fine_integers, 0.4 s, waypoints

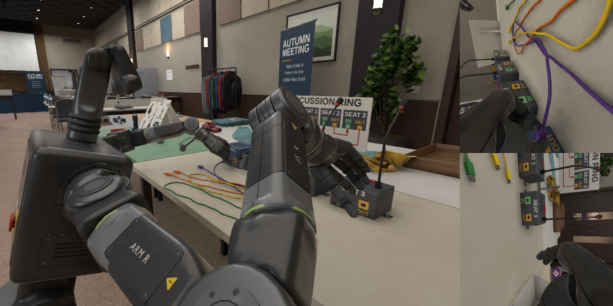R 469 -437 166, 31 -60 -74, 89 46 0, 96, tips 15 -12 123, 21 106 124, 4 106 125, -13 107 122, -28 104 102. L 700 263 46, 73 -4 -68, 12 99 8, 4, tips 14 -32 124, 16 -57 126, 7 -46 63, -10 -43 56, -22 -42 51. Base. Camera 15 -660 365, 58 77 -24, 80 -60 0
46865,-43725,16619,12882,21053,-4945,9600,1499,-1197,12309,2111,10565,12424,395,10619,12530,-1254,10670,12162,-2816,10437,10222,70009,26343,4618,1817,23111,260,419,1407,-3233,12416,1620,-5749,12583,676,-4555,6258,-1033,-4275,5562,-2194,-4159,5091,0,0,0

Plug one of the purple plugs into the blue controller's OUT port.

46864,-43757,16529,12910,21119,-4937,9600,1493,-1193,12310,2113,10562,12425,394,10616,12531,-1256,10666,12164,-2816,10434,10224,70289,26382,4418,804,23111,-695,0,1555,-4197,12222,1761,-4750,12260,673,-4562,6258,-1068,-4323,5605,-2121,-4079,5182,13,-9,3
